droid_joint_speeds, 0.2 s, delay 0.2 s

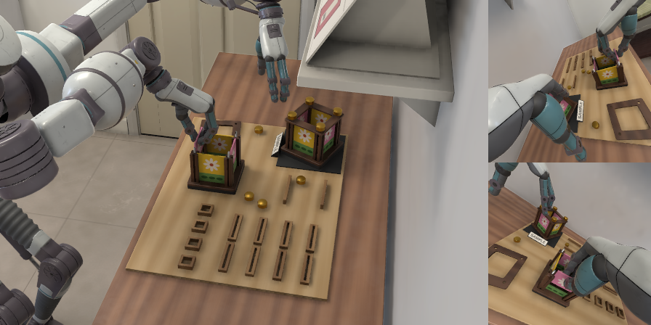R joints 149 9 -90 112 71 -82 91, 592 251 134, 6 3 -100, 95 29 7, 0, tips 21 48 152, 34 67 154, 8 67 154. L joints 23 102 26 98 124 -69 -33, 652 514 166, 0 -2 -100, -72 70 -1, 119, tips 21 14 152, 30 -130 154, 6 -130 154. Torso joints 284. Base. Camera 1351 -858 1114, -39 68 -62, 87 49 0

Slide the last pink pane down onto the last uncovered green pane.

[-0.03, 0.00, -0.02, 0.02, -0.04, 0.00, 0.02, 1.00, -0.010, -0.058, 0.022, 0.007, 0.029, 0.009, 0.002, 0.023, 0.014, -0.01, 0.01, 0.00, 0.00, 0.01, 0.01, 0.00, 0.00, 0.000, 0.000, 0.000, 0.000, 0.000, 0.000, 0.000, 0.000, 0.000, 0.000, 0.000, 0.000, 0.00]
